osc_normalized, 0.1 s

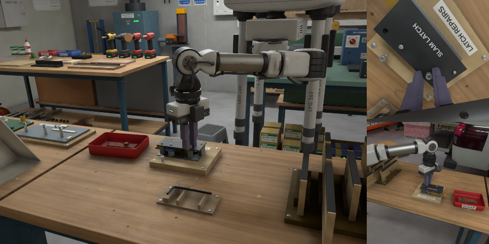R 808 -51 62, 0 0 -100, -94 35 0, 15. Base. Camera 1494 338 404, -81 -48 -33, -50 87 -4

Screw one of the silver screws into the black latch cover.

[0.000, 0.000, 0.000, 0.002, -0.008, 0.355, 0.72, 0.000, 0.000, 0.000]
